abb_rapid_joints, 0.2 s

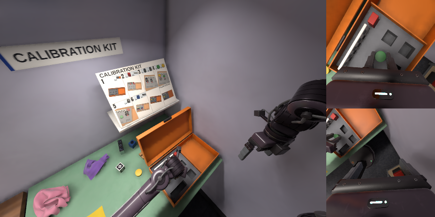R joints 23 124 -23 131 -71 26 122, 302 -413 323, 0 0 -100, 0 -100 0, 110. L joints 11 1 -57 94 -5 -81 33, 390 -129 66, 30 -17 -94, -50 -87 0, 32. Torso joints 798. Base. Head -9 39. Camera 138 -16 740, 77 -11 -63, -15 -99 0
T_ROB_R: MoveAbsJ [22.8,124.5,-22.5,131.4,-70.9,25.8,122.2], vmax, fine, tool0;
T_ROB_R: g_MoveTo 110.0;
T_ROB_L: MoveAbsJ [11.4,1.4,-57.3,94.3,-4.9,-81.2,33.2], vmax, fine, tool0;
T_ROB_L: g_MoveTo 31.7;
Set_torso [798.0];
Set_base [0.0,0.0,0.0];
Set_head [-8.6,38.9];

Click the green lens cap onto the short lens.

T_ROB_L: MoveAbsJ [12.4,4.2,-60.3,96.0,-3.1,-78.5,34.9], vmax, fine, tool0;
T_ROB_L: g_MoveTo 0.4;
Set_base [-0.2,0.0,0.0];
